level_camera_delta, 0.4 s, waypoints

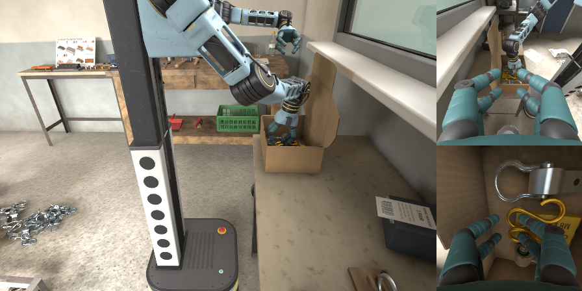R 218 479 872, -22 97 2, 97 22 -8, 29, tips 19 -24 131, 19 22 131, -19 22 131, -19 -22 131. L 297 173 1146, -7 42 -90, -100 0 8, 25, tips 18 21 132, 19 -21 131, -19 -20 131, -19 21 131. Base. Camera 1327, -2 49 87, 100 4 0

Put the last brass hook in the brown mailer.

R500495500500500500511t500495500i500506500m500506500r500494500 L500500500500500500499t500500500i500500501m500500500r500500500 B500500500
